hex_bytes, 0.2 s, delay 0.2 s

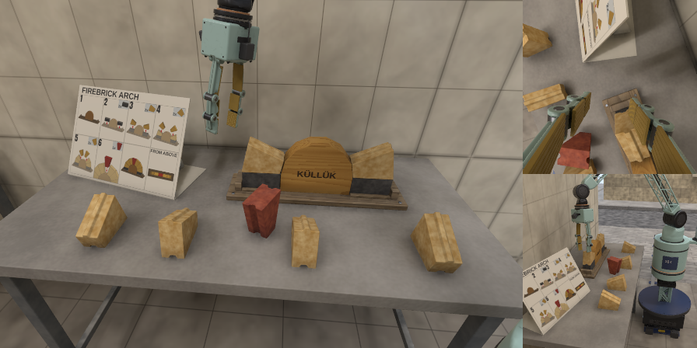R -103 287 732, -15 99 -5, 55 12 82, 72. Camera 514, 0 53 85, 100 0 0

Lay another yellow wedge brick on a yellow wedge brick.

8935D38EA80B7979D6969
